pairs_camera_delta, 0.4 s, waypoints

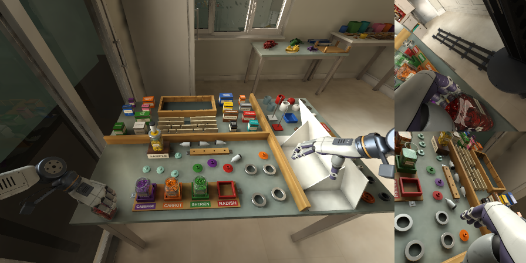R 386 113 525, 0 70 72, -73 -49 47, 96, tips 15 -12 123, 21 106 124, 4 106 125, -13 107 122, -28 104 102. L -363 287 598, 0 69 72, -96 -20 19, 49, tips 17 -17 124, 20 -81 125, 3 -80 125, -13 -77 121, -28 -77 109. Base. Camera 699, 0 -70 -72

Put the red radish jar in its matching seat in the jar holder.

R: position x=+1 y=+1 z=+1 rotation rx=+0.6 ry=+0.2 rz=+0.3 thumb thumb_x=+0 thumb_y=+0 thumb_z=+0 ring ring_x=+0 ring_y=+0 ring_z=+0 | L: position x=+20 y=+8 z=-35 grip=-15 thumb thumb_x=-2 thumb_y=-22 thumb_z=-5 index index_x=+1 index_y=+15 index_z=-2 middle middle_x=+1 middle_y=+12 middle_z=-2 ring ring_x=+0 ring_y=+4 ring_z=+0 little little_x=+0 little_y=+3 little_z=+0 | base forward=+0 left=+0 turn_left=+0.0
